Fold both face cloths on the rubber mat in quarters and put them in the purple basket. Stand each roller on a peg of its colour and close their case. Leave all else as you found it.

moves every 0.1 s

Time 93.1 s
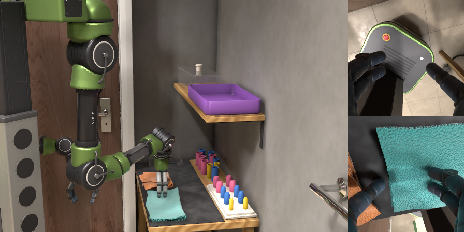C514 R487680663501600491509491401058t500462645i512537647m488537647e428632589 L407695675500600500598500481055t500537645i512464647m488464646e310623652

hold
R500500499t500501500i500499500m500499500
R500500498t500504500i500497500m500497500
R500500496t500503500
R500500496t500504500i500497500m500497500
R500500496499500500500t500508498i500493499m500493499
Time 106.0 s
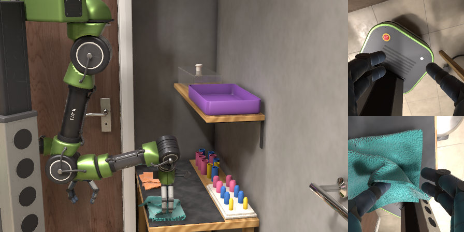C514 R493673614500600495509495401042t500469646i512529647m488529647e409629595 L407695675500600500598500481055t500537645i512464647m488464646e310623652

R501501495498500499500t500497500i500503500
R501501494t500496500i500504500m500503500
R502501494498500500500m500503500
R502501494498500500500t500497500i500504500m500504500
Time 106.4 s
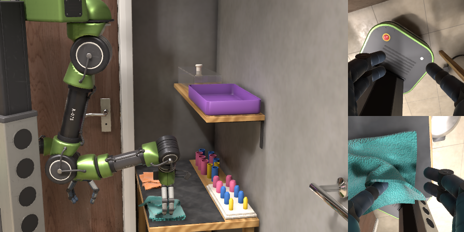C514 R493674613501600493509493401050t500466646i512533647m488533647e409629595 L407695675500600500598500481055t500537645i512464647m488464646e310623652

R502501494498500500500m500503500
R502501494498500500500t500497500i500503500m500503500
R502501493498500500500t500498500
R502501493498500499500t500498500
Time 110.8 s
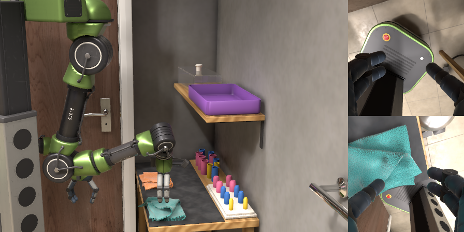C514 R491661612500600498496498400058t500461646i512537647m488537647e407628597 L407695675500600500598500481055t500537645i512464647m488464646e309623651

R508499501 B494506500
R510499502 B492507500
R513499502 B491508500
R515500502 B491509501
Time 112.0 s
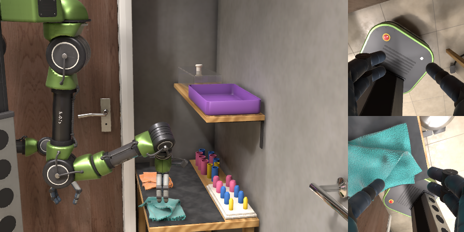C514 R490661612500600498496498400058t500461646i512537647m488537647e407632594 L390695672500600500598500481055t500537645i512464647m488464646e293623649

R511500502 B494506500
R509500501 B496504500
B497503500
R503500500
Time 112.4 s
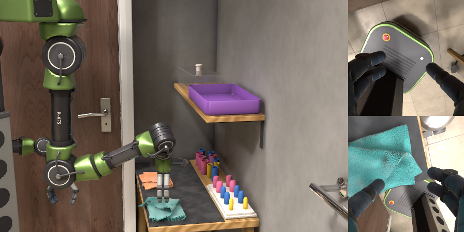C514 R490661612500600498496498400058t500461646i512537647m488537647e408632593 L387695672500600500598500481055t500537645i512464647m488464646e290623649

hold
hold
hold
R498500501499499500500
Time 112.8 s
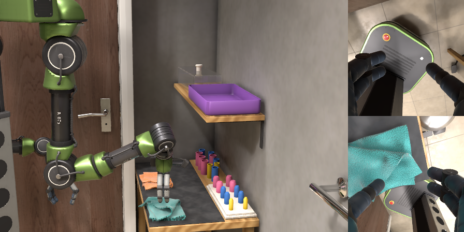C514 R491661612500600498496498400058t500461646i512537647m488537647e408632593 L388695672500600500598500481055t500537645i512464647m488464646e290623649

R496500504497498500500
R493500507494495499500
R490501511491493499500
R488502513489491499500
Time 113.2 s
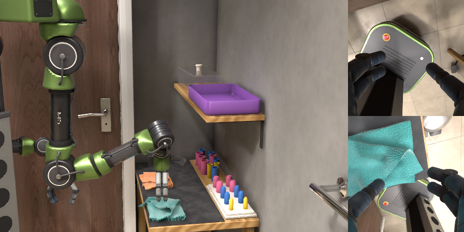C514 R488662615501599490502490401058t500461646i512537647m488537647e407632593 L388695672500600500598500481055t500537645i512464647m488464646e290623649

R487504514488490499500
R488505514489491499500
R489507512490492500500
R491509510492494500500
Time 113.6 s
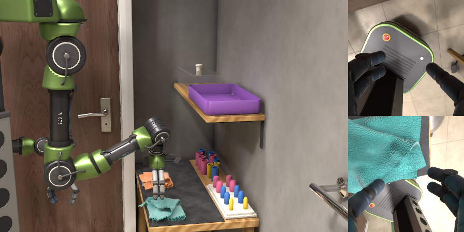C514 R485664619504597477512477404058t500461646i512537647m488537647e406632591 L388695672500600500598500481055t500537645i512464647m488464646e290623649

R493510507494495500500
R496513504
R497515502498498500500
R499519501
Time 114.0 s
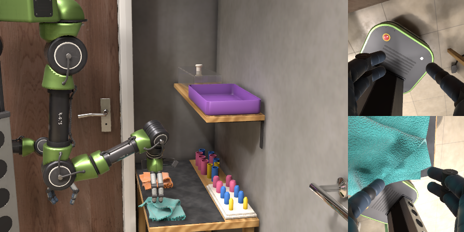C514 R483668621505596473516472405058t500461646i512537647m488537647e406632590 L388695672500600500598500481055t500537645i512464647m488464646e290623649

R499521500
R500520499
R499514499
R500508499
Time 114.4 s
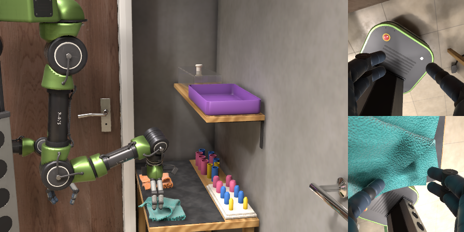C514 R483674620504596472516472405058t500461646i512537647m488537647e404632589 L388695672500600500598500481055t500537645i512464647m488464646e290623649

R501503499
R502501497
R504500495
R505500493
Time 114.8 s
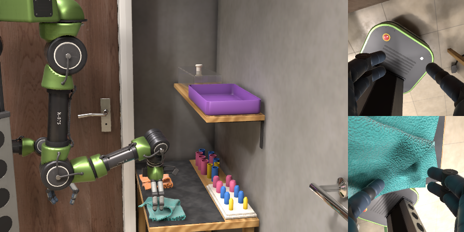C514 R484675620505596473516472405059t500461646i512537647m488537647e404632589 L387695672500600500598500481055t500537645i512464647m488464646e290623649

R506500492
R506500492
R506500491
R507500491
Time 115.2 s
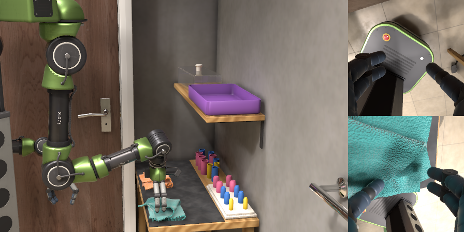C514 R486675617505596473516472405059t500461646i512537647m488537647e405632590 L388695672500600500598500481055t500537645i512464647m488464646e290623649

R507500491
R507500491
R507500492
R507500492
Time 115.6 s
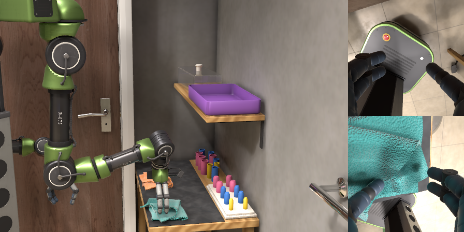C514 R489675614505596473516472405059t500461646i512537647m488537647e407632591 L388695672500600500598500481055t500537645i512464647m488464646e290623649

R506500492
R506500492
R505500493t500501500
R504500495
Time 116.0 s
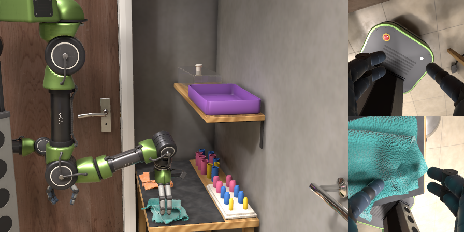C514 R491675612504596473516472405059t500461646i512537647m488537647e408632592 L388695672500600500598500481055t500537645i512464647m488464646e290623649

R502500497
R501499498
hold
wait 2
R499500500t500502500
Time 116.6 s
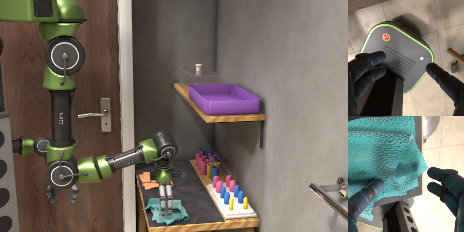C514 R491675611505596473516472405059t500461646i512537647m488537647e408632592 L388695672500600500598500481055t500537645i512464647m488464646e290623649

R498500501
R497500502
R496500503
R494500505
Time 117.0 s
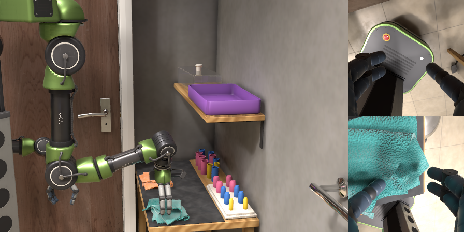C514 R490675612505596473516472405057t500463646i512537647m488537647e408632592 L388695672500600500598500481055t500537645i512464647m488464646e290623649

R493500506
R492500507t500499500
R492500507
R492500508t500498500
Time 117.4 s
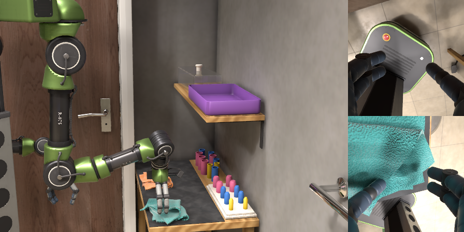C514 R488675614505596472516472405057t500463645i512537647m488537647e406632591 L388695672500600500598500481055t500537645i512464647m488464646e290623649

R492500508t500497500
R492500508
R492500507
R492500507t500497500
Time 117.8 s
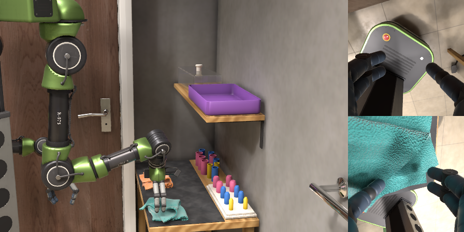C514 R485675617505596472516472405058t500462645i512537647m488537647e405632590 L388695672500600500598500481055t500537645i512464647m488464646e290623649

R492500507
R493500507
R494500506
R496500504
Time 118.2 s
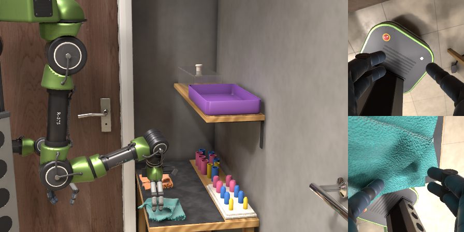C514 R483675619505596472516472405059t500461645i512537647m488537647e404632589 L388695672500600500598500481055t500537645i512464647m488464646e290623649

R497500503
hold
hold
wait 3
R500498500
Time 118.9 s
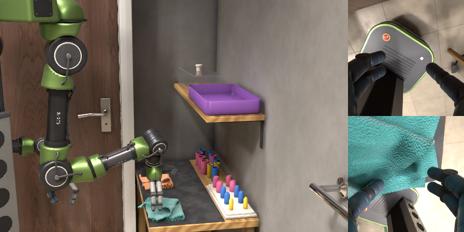C514 R483675620505596473516472405059t500461645i512537647m488537647e403632589 L388695672500600500598500481055t500537645i512464647m488464646e290623649

R499496500
R499492500501500500500
R499489500501499500500t500499500
R499486500501498500500
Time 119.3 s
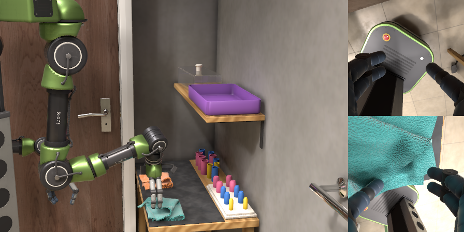C514 R482672620505596473516473405060t500460645i512537647m488537647e403632589 L388695672500600500598500481055t500537645i512464647m488464646e290623649

R498484501501496500500t500501500
R498485502501495499500
R497489503501494499500
R495494503500493498500
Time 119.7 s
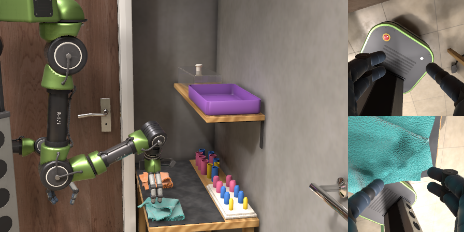C514 R482668621507596475522474406059t500460645i512537647m488537647e404632589 L388695672500600500598500481055t500537645i512464647m488464646e290623649

R493497504499491498500i500499500m500499500
R491499505497488497500t500501500i500500501m500500499
R490500506495486496500i500499500m500499500
R488501507494484495500t500504500i500497500m500497500
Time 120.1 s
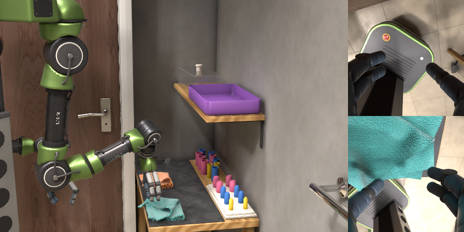C514 R479668623515595472534469411058t500461645i512537647m488537646e402631587 L388695672500600500598500481055t500537645i512464647m488464646e290623649

R487501508493482495500t500501500i500499499m500500501
R486501509492481495500t500504500i500497500m500497500
R485500509491481495500t500501500i500499500m500499500
R485500509490481495500m500499500
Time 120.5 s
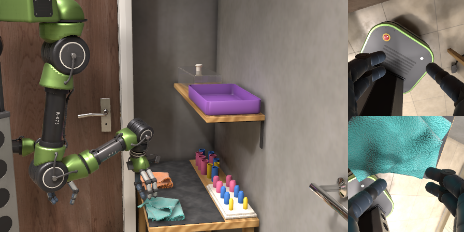C514 R475668626527591468550458424053t500464645i512534647m488535647e400631583 L388695672500600500598500481055t500537645i512464647m488464646e290623649

R485500508490480496500t500501500i500499500m500499500
R485501507491481496500
R486501506491481496500
R487502506493482496500
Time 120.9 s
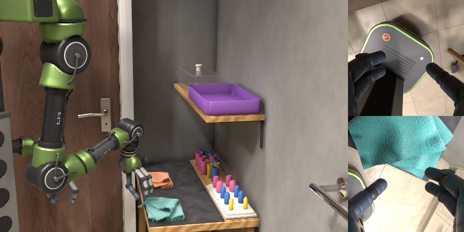C514 R470668628540585465563447443052t500465645i512534647m488534647e400630578 L387695672500600500598500481055t500537645i512464647m488464646e290623649

R488502505494483496500
R489503505495484497500t500501500i500499500m500499500
R489504504495484497500
R490506504496484497500t500504499i500497499m500497499
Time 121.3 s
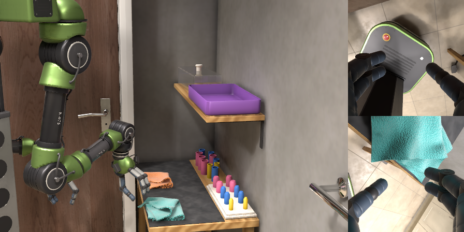C514 R466669630550581469570441460050t500466645i512533647m488533647e400629574 L387695672500600500598500481055t500537645i512464647m488464646e290623649

R489508503497484496500t500501500i500499500m500499500
R489510503498484496500t500504500i500497500m500497500
R490511503498484496500t500500501i500500501m500500501
R490512503499484496500m500499500
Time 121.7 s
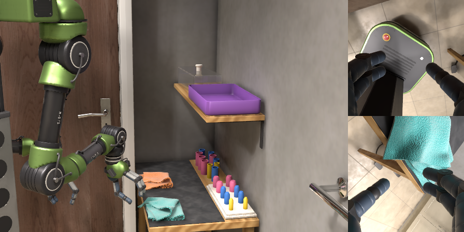C514 R463672632559578477574437475046t500468646i512531647m488532647e400627567 L387695672500600500598500481055t500537645i512464647m488464646e290623649

R490513503500484495500i500499500
R490514502500483495500i500499500
R491514501500484494500t500501500
R492512501500486495500
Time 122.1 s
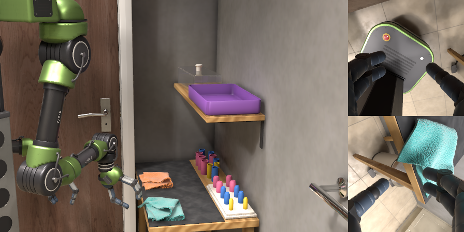C514 R460677633567573488573432490046t500468646i512531647m488531647e400625560 L387695672500600500598500481055t500537645i512464647m488464646e290623649

R493510500501488496500
R495507501501491497500
R497505500501494498500
hold
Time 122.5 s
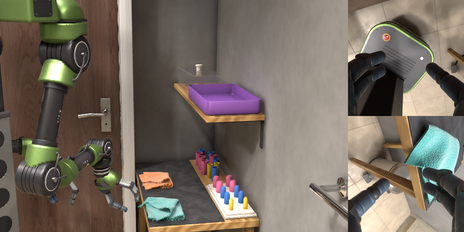C514 R459679633570571496571430497045t500468646i512531647m488531647e401623555 L387695672500600500598500481055t500537645i512464647m488464646e290623649

hold
R500501500
hold
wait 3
L500498500
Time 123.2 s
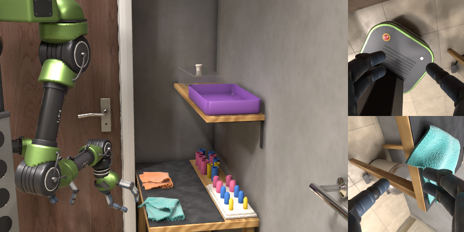C514 R459680633570571497571429497045t500468646i512531647m488531647e401623555 L387695672500600500598500481055t500537645i512464647m488464646e290623649

Re501496500 L500496500e500496500
L500494500e500493500
Re501491500 L500492500e500491500
Re501490500 L500490500e500490500
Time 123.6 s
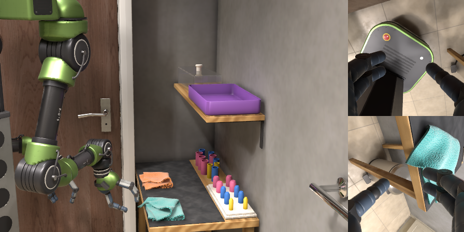C514 R459680633570571497571429497045t500468646i512531647m488531647e401621555 L387693672500600500598500481055t500537645i512464647m488464646e290621649

R500501500e501488501 L500487500e500488500
Re501486501 L500485500e500485500
Re501484501 L500483500e500483500
Re501482502 L500482500e500481500
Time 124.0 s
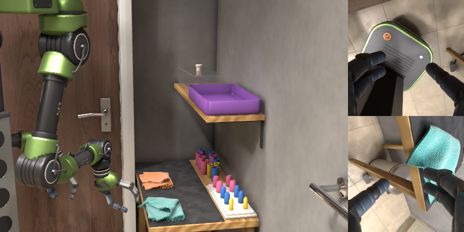C514 R459680633571571497571429497045t500468646i512531647m488531647e401617555 L387688672500600500598500481055t500537645i512464647m488464646e290617649

Re502481502 L500480500e500479500
Re502479503 L500478500e500478500
Re502478504 L500476500e500476500
R499500499500500500500e502477504 L500475499e500475500
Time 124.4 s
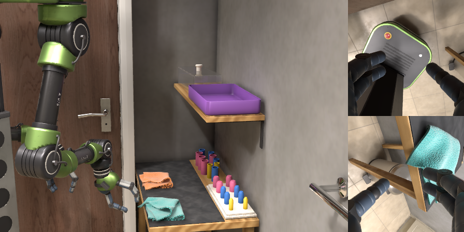C514 R459680633571571496571429497045t500468646i512531647m488531647e401610556 L388681672500600500598500481055t500537645i512464647m488464646e290609649

Re502477505 L500474499e500474500
Re502477505 L500473500e500474500
R500500500e502477507 L500472500e500474500
Re502477507 L500472500e500474500
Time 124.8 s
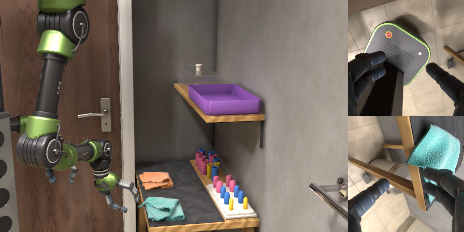C514 R459680633571571496571429497045t500468646i512531647m488531647e402602558 L388672672500600500598500481055t500537645i512464647m488464646e290600649

Re503477508 L500471500e499474500
Re503477508 L500471500e499474500
Re503477508 L499471500e499473500
Re503477509 L499472500e500473500
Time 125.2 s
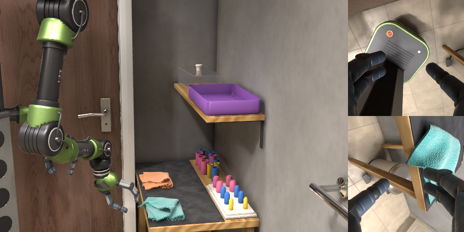C514 R459680633571571496570429497045t500468646i512531647m488531647e403594561 L388662672500600500598500481055t500537645i512464647m488464646e289591649

Re503477510 L500472500e500473500
Re504477510 L500473500e500473500
Re504477511 L500473500e500473500
Re504477511 L500474500e500473500
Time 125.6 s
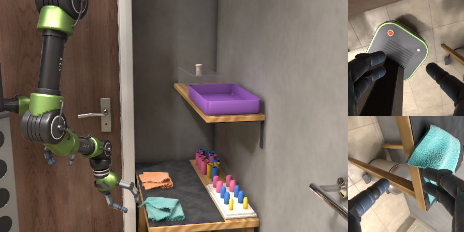C514 R459680633571571496570429497045t500468646i512531647m488531647e405586565 L388652672500600500598500481055t500537645i512464647m488464646e289582648

Re504477512 L500475500e500473500
Re505478513 L500476499e500473500
Re505478513 L500476499e500474500
Re505478514 L500478499e500474500
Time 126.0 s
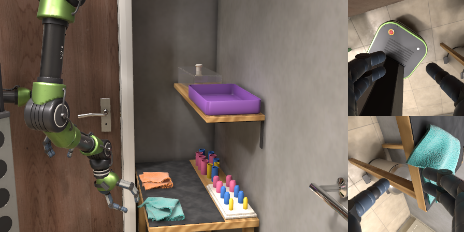C514 R459680633571571496570429497045t500468646i512531647m488531647e406579569 L387644672500600500598500481055t500537645i512464647m488464646e289573649

Re505480513 L500479500e501476500
R499499499e504482512 L500481500e501479500
Re504485510 L500483500e500483500
Re503487509 L500485500e500485500
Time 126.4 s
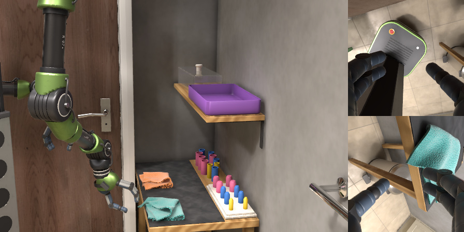C514 R458680633571571496571429497045t500468646i512531647m488531647e408572573 L388637672500600500598500481055t500537645i512464647m488464646e290565649

R500498500e503490508 L500487500e500488500
Re502491507 L500489500e500490500
L500491499e500492500
L500494499e500494500
